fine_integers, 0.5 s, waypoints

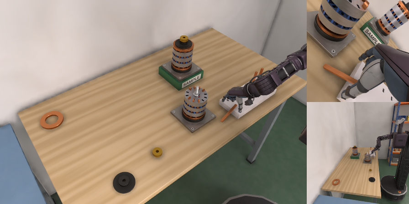R 427 -60 70, -1 -1 -100, 99 11 -1, 52, tips 13 -5 105, 13 84 105, 5 36 63, -8 34 55, -18 33 50. Base. Camera 19 681 891, 56 -42 -72, -60 -80 0
42741,-6028,6964,20957,23355,-187,5238,1276,-466,10455,1251,8420,10505,544,3644,6255,-828,3369,5527,-1829,3253,4975,0,0,0

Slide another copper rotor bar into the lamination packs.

42653,-9468,6764,20998,23431,-61,2038,1275,1714,10482,1251,6021,10541,545,3645,6266,-830,3379,5529,-1813,3253,4978,-57,24,-6
